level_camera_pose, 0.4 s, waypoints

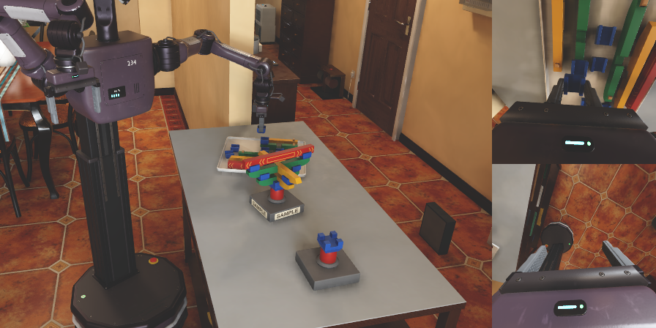R -439 480 1194, 0 100 0, -72 0 -69, 110. L 93 868 2034, 0 100 0, -10 0 -99, 37. Base. Camera 977, 1 46 89, 100 -2 0
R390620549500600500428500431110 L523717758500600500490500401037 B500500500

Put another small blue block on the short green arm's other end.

R391620549 L548720756500600500490500401000
